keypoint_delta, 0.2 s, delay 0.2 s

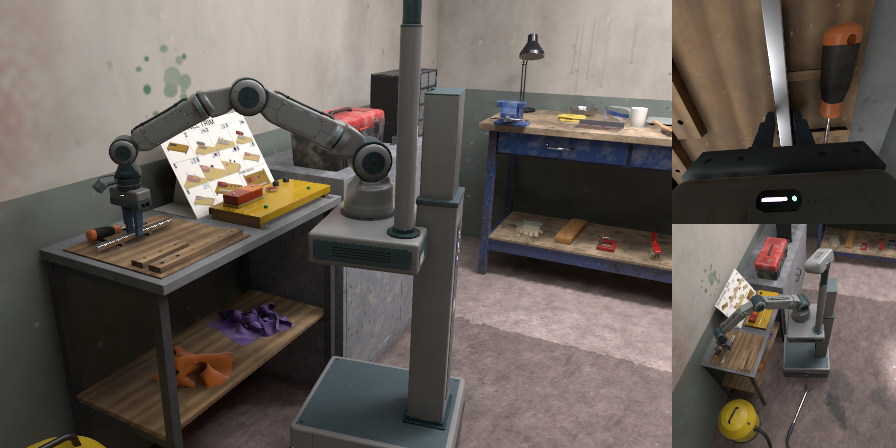R -553 550 1527, 1 100 0, -86 1 51, 26. Base. Camera 1433, 0 33 94, 100 0 0

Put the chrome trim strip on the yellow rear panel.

R500500500478501513522500487 B500500500
